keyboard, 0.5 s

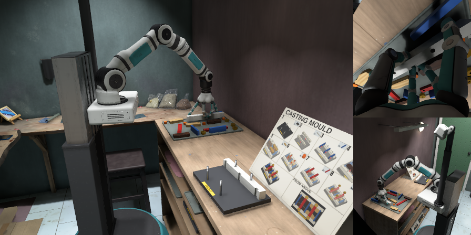R 169 540 1590, 0 100 0, 24 0 -97, 24, tips 0 -20 147, 90 -29 145, 11 16 147, -11 16 146, -100 -32 140. Base. Camera 584, -1 33 94, 100 3 0

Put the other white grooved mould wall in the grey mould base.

> a6 r59 s112 q8 x15 ring -1 0 0
